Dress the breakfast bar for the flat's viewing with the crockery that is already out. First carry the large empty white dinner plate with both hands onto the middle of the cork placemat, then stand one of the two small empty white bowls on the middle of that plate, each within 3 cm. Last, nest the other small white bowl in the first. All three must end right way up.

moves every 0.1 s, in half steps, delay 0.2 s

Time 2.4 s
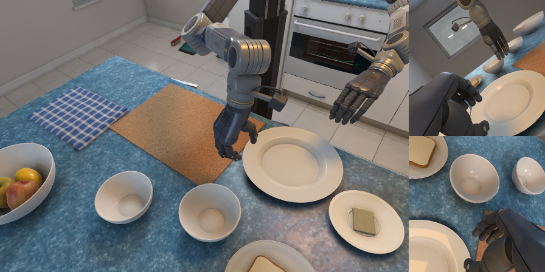C546 R518629355539590517420542458040t515519624i521574625m504575625r488575622l473577609e496585432 L582628380455585472567553552034t515478624i521429625m504428626r488428622l472426609e661599474

R510538484504516498500 L496542500492514502500
R504528495 L497530504496506500500
R502510504500502500500 L500510504
hold
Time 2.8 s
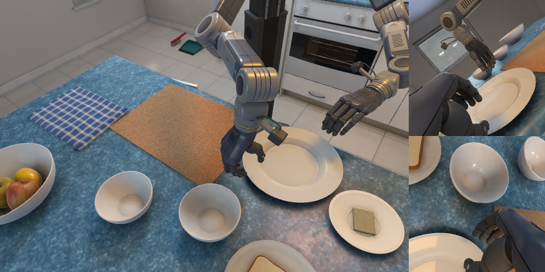C546 R521637350543589515416546470040t515519624i521574625m504575625r488575622l473577609e503584428 L580637379450582472571557541034t515478624i521429625m504428626r488428622l472426609e653604474

hold
hold
hold
hold
L502496504
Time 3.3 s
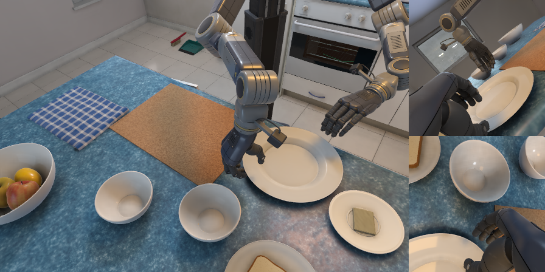C546 R520637350543589515416546470040t515519624i521574625m504575625r488575622l473577609e504584428 L580637380450582472571557540034t515478624i521429625m504428626r488428622l472426609e653604474

R503496505 L503496505
hold
hold
hold
R503512505 L499510503e495496494
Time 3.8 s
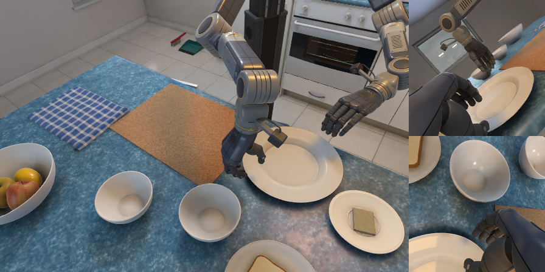C546 R521637350543589515416546470040t515519624i521574625m504575625r488575622l473577609e503585428 L581637380450582472571557540034t515478624i521429625m504428626r488428622l472426609e653604474

R503524505 L498524501e487498493
R505530504 L498530501
R504532503t500504500i500496500m500497500r500495500l500496500 L499532503t500497500i500505500m500505500r500504500l500504500
R505532504i500495500m500496500l500495500e508504498 L499532503t500496500r500505500l500505500
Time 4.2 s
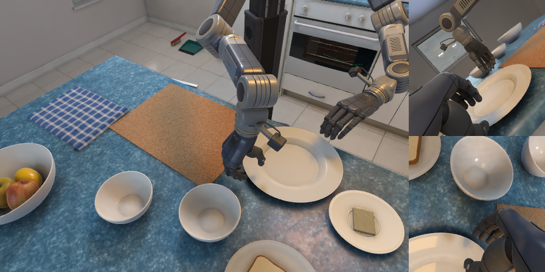C546 R521641350543589515416546470040t515519624i521574625m504575625r488575622l473577609e504586429 L580641379450582472571557540034t515478624i521429625m504428626r488428622l472426609e651604474

R505528504t500504500m500496500r500496500l500495500 L499528503m500504500l500505500
R507518505i500499500m500500501 L493516499t501500500m500501500r500502500
R514508509t501509498i500495499m500498499r500499500 L489508497t501495499i500504499m500502499l500501500
R514502509t500501500i500499500m500499500 L487502496t500498500i500501500m500501500
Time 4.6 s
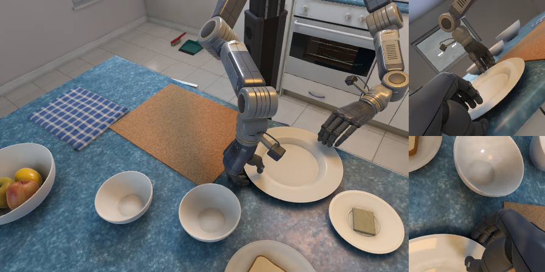C546 R522648351543589515416546470032t515524624i521569625m504571625r488570622l472572609e505588429 L579648379450582472571557540025t515474624i521434625m504433626r488433622l472432609e647605473

R511500508t501507499i500495499m500497499 L489500497t500497500i500502500m500502500
Rt500498500i500501500m500501500 L495498498t499501501i500498500m500499500
R503498505t500497501i500502501m500500501
Rm500500501 Lm500499500
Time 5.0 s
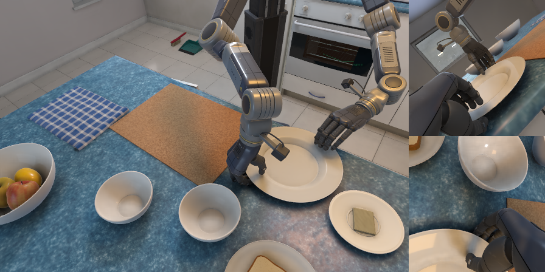C546 R524649351543589515416546470023t516529623i521566625m504569624r488569622l472571609e506589429 L577648378450582472571557540021t515471624i521436625m504435625r488433622l472432609e644604471

hold
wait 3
L501498506
hold
hold
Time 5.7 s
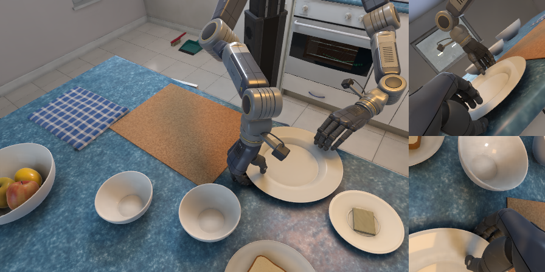C546 R524649352543589515416546470029t515525624i521569626m504569625r488569622l472571609e505589430 L577648378450582472571557540024t515473625i521434625m504434625r488433622l472432609e645604472

hold
Rt500505500i500493500m500495500r500495500l500495500 Lt500494500i500504500m500505500r500505500l500505500
hold
Rt500505500i500493500m500495500r500495500l500495500 Lt500494500i500504500m500505500r500505500l500505500
Rt500504500i500493500m500495500r500495500l500495500 Lt500499500i500504500m500505500r500505500l500505500
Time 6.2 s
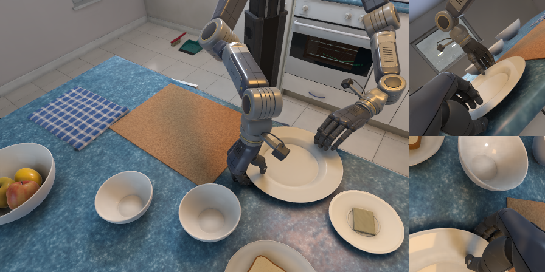C546 R524649352543589515416546470021t515528624i521564626m504565626r488566622l472568609e505589430 L577649378450582472571557540016t515469625i521437625m504437625r488437622l472436609e645604472

Rt500504500i500493500m500495500r500495500l500495500 Li500504500m500505500r500505500l500505500
Rt500504500i500498499m500494500r500494500l500495500 Li500504500m500505500r500505500l500505500
Rt499500500m500494500r500494500l500495500 Li500504500m500501500r500505500l501505500
Rm500494500r500494500l500495500 Li500504500r500505500l501505500
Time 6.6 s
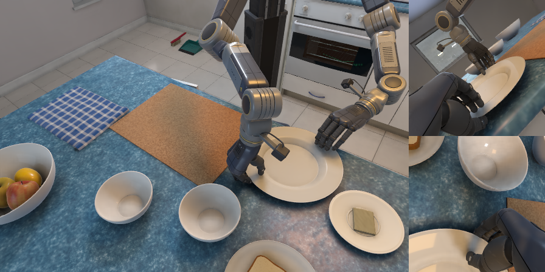C546 R524649352543589515416546470013t515531625i521560627m504559626r488560622l472562609e505589430 L577648378450582472571557540012t515469625i521442625m504443626r488443622l472442609e645604472

Rm500494500r500500499l501500500 Lt500499499i500504500r500504500
Rt501507498i500497499m500499499r500497499l501499500 Li500505500l500502500
Rt502517495i499492498m500498498r500496499l501498500 Lt501495499i500500499m500501500l500501500
Rt503525491i499488496m500495497r501496498l500498499 Lt502485497i500504498m500503499r500502499
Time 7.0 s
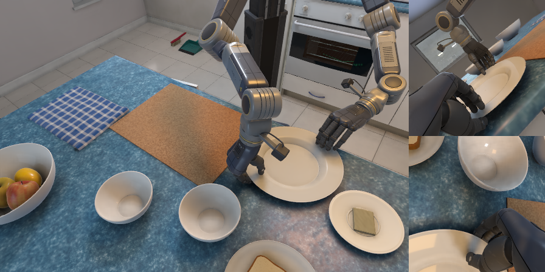C546 R524649352543589515416546470011t515531625i521559625m504554626r487558622l472560610e505589430 L577648378450582472571557540011t514470625i521446626m504443625r487447622l473446609e645604472

Rt503525490i499487495m500493496r501494498l500497499 Lt503476492i499508496m500505497r500503498
Lt503471489i499511495m500506497r501505498
R502490504i499487495m501493496 L499490503t503473490m500507497
R502474504 L499476503
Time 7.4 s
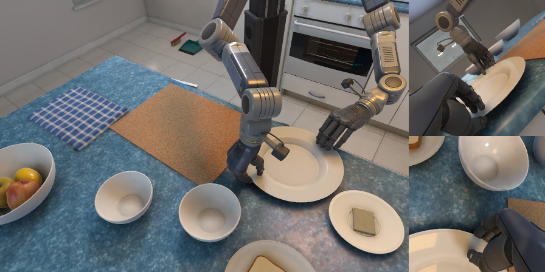C546 R524649352544589516417546470005t515535624i521557625m503554625r487557622l472559609e505589430 L577648378450582471571558540007t514467624i521447625m504444625r487447622l473447609e645605472

R498460505t502522491r501494497 L494462505
R492450511 L488452511i499512495
R473456523 L471456522500502500500r500502499e514490497
R451470536497504504500 L448470534
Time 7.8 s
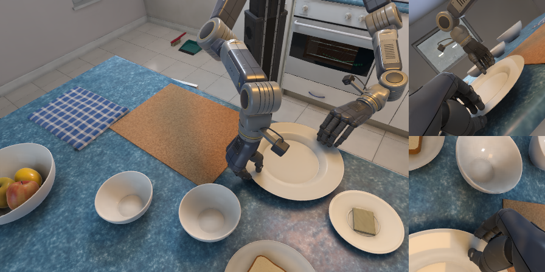C546 R522641353544589516417547470004t515537623i520557625m504554625r487556622l472558609e503588430 L575641379449581471571558540007t514468624i520447625m503445624r488450621l473447609e648604473

R433486546 L429484541501502497500
R424496553e446518544 L421492548501504497500
R422498554498504501500e446516548 L417494549
R422496554 L417496549
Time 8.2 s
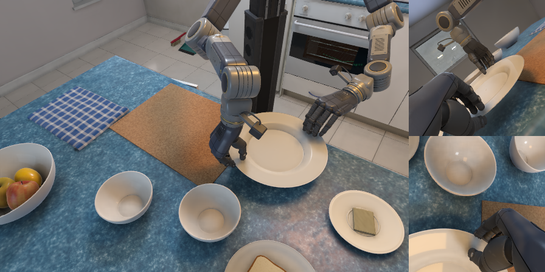C546 R509639361544589515416546471004t515537623i520557625m504554625r487556622l472558609e492591438 L562639386449581472572558539007t514468625i520447625m503445624r488450621l473447609e648606474

R424494553499504503500 L420494550502502499500
R424496553t502520492i500486494m500492496r501495498l501498500 L420494550502504499500e481490485
R422496554 L420496550
R422496554499504503500 L419494548501502497500
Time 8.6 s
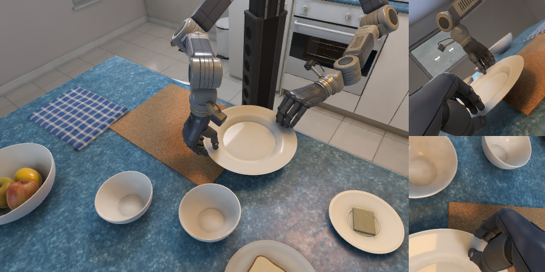C546 R489639373544589514416546473004t515537623i520557625m504554625r488556622l472558609e482594450 L543639397448581474572558537007t514468625i520447625m503445624r488450621l473447609e644607474

R422496554 L417494549499504498500
R422496554496504502500e471502549 L417494549
R422496554e473498548 L418494551502502499500e463462463
R424496553499504503500e477500543 L419492548501504497500e458448454
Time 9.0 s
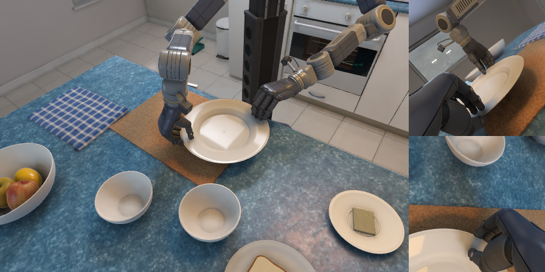C546 R473639383544589513415546475003t515537623i520557625m503554625r488556622l472558609e475596461 L528639406448581474573558536007t514468625i520447625m503445624r488450621l473447609e638605471

R429496550e482500539 L425494546e451432449
R439496543e485498532 L433494541502502499500e445404441
R445496537497504504500e488498529 L441494535t504472489i500511495m501504498r500501500e436400450
R448498538t502519493i500487496r500495498l501497499 L446496530501502497500e429426471
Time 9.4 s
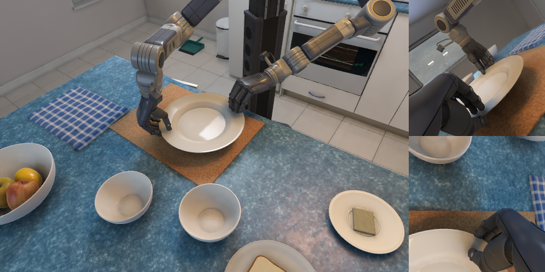C546 R457639393544589513415546476003t515537623i520557624m503554625r488556622l472558609e471596470 L512639416447581476574558534007t515468625i520447624m503445624r488451621l473447609e629591461

R444500540 L441498535
R456512532498504501500 L452508529
R478528518 L472524516
R497530508 L489528506500500500500
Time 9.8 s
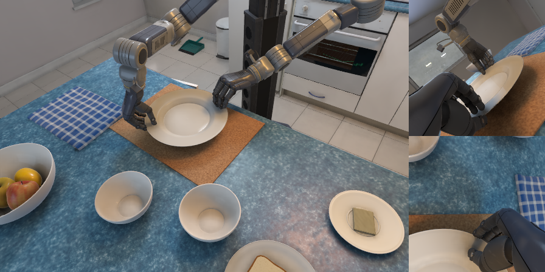C546 R445640400545588513414547477004t515537623i522557625m503554625r487556622l472557609e469595475 L500640422447582476574558534007t515468625i521447625m504445624r488450621l473447609e617582458

R505524502 L499522503
R505516502 L501516502
R505512504 L497510504
R504508503 L496504505
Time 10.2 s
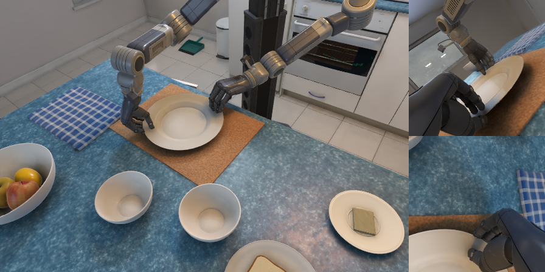C546 R444646401545588512414547478004t515537623i522557625m503554625r487556622l472557609e470597475 L500647423447581476574559534006t515468625i521447624m504446624r488450621l473447609e616589461

Rt501519493i498486494m502491495l500499500 L497502504
hold
hold
Rt501518494m500492496 Lt502474490i499509497m500503499r500501500
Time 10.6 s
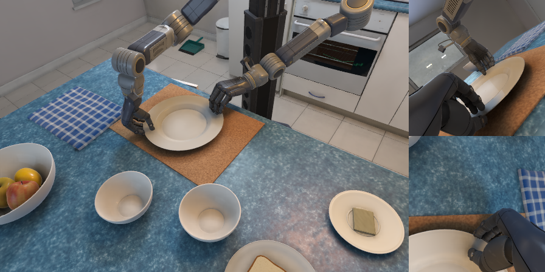C546 R444647401545588511414547478003t515537623i520557625m505554625r487557622l472556609e470598475 L499647423447581475574559533006t515468625i521448624m504446624r488450621l473447609e615590462

R504500503500500504500t500509497i500493498m500496498r501497499l500499500 L499498503t500487496i500504498m500502499
R502498504t500499500i501500500m500500499r501500500l501500500 L500496504t500501500i500499500m500499500r500499500
Rt500498500i500501500m500501500r500501500l500502500 L502494504t500502500i500498500m500498500r500498500l500498500
R501496502t500497500i500502500m500503500r500503500 L505494504t500502500i500497500m500497500r500497500l500496500
R496492502t500496500i499503500m500503500r499504499l500502500 L508492507t500503500i500496500m500496500r500496500l500495500e509504500
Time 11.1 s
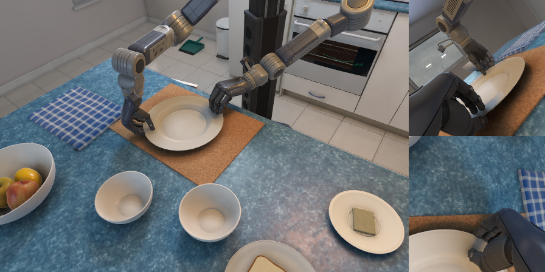C546 R444647401545589512414546478007t515536624i521559626m505556626r487558623l472557609e470598476 L499647423447581476574558533009t515470625i521446624m504445624r487449621l473447609e615590462

R491490500t500491500i500508499m500508498r500507499l501508500 L512490510t500507500i500489501m500490501r500486500l499488500e515504499
R488492499t500484501i500516499m500515499r500517499l500517500 L517492511t500508500i500486501m500487501r500482501l500487500e516498496
R488494499t500488501m500515499r500516499l500513500 L516494510t500505500i500488501e513492495
R492496502i500506500m500515499r501510499l500510500 L511496508m500494500l500492500e507496496
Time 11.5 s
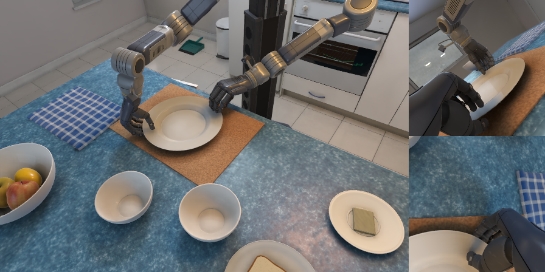C546 R443646400544589512414545478026t515526624i521568625m504566625r487568622l472567609e470597475 L502646424447582476574558534026t515476625i521436625m504435625r487435621l472435609e618590461

Rm500505500r501501500
R501498502m500499501r500497500l500503500 Li500499500r500499500
Lt500499500
R502494504 L500494504
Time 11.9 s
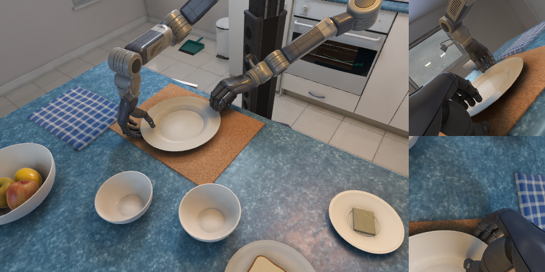C546 R441646400544589512414545478042t515519625i521575625m504577625r488577621l472576609e470596474 L503646424447582476574558534034t515478625i521429626m504429625r487429622l472427609e620589461

R502480504 L500480504
R501462502 L500462504
R502440504e485474497 L501440502
R503424501498500501500t500505500i500497501m499495500r500496500l500496500e482466496 L504424500
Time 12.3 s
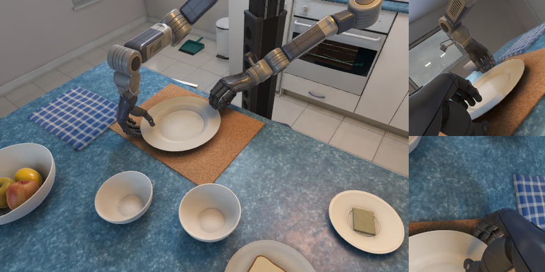C546 R441642400544589512414545478041t515519625i521575625m504575625r487575621l472577609e469595474 L503642424447582476574558534034t515478625i521429625m504429625r487428622l472427609e619584458

R504424491497496506500l500495500 L518424495
R510434479493492513500t500505500i500495500m500495500r500496500l500495500 L535436489
R516460465490490521500i500498499m500499499r500496500l500497500 L551462481
R519486454487488527500t501510498i500494499m500497499 L562486472
